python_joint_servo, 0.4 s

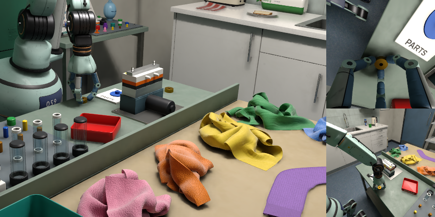R joints 33 12 118 10 40 -30, 328 -224 16, 1 0 -100, 98 -18 1, 30, tips 0 -22 145, 20 12 146, -20 12 146. Torso joints 148. Base. Camera 1171 -1480 570, -37 86 -36, 91 42 6
arm.servo_j([0.585, 0.215, 2.061, 0.174, 0.696, -0.524])
arm.gripper.move(0.030)
arm.move_thumb(0.000, -0.022, 0.145)
arm.move_index(0.020, 0.012, 0.146)
arm.move_middle(-0.020, 0.012, 0.146)
torso.move(0.148)
base.move(0.000, 0.000, 0.000)

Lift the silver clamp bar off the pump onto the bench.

arm.servo_j([0.589, 0.182, 2.045, 0.165, 0.745, -0.516])
arm.gripper.move(0.036)
arm.move_thumb(0.000, -0.026, 0.145)
arm.move_index(0.023, 0.013, 0.146)
arm.move_middle(-0.023, 0.014, 0.146)
